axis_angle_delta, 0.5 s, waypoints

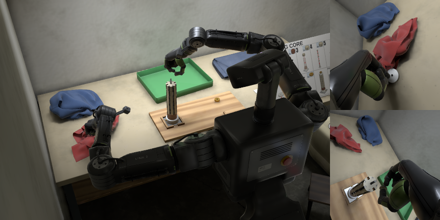R 533 105 266, 0 -1 -100, 83 56 0, 2, tips 17 29 110, 21 47 100, 7 45 63, -10 43 56, -22 42 51. L 485 478 67, -2 9 -100, -97 -23 0, 0, tips 21 -44 80, 17 -48 124, 6 -44 74, -10 -40 66, -23 -39 59. Base. Camera -787 631 1180, 74 -27 -62, -37 -93 -4

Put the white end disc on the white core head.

right position: 0.0 0.0 0.0; gripper: 0.0; thumb: 0.2 1.6 -1.0; index: 0.0 -0.6 0.2; middle: 0.0 0.0 0.0; ring: 0.0 0.0 0.0; little: 0.0 0.0 0.0
left position: 0.9 1.3 0.1; rotation: -0.93 -0.36 -0.06 1.6; thumb: 0.1 0.0 0.0; index: 0.0 0.0 0.0; middle: 0.0 0.0 0.0; ring: 0.0 0.0 0.0; little: 0.0 0.0 0.0
base: 0.0 0.0 0.0
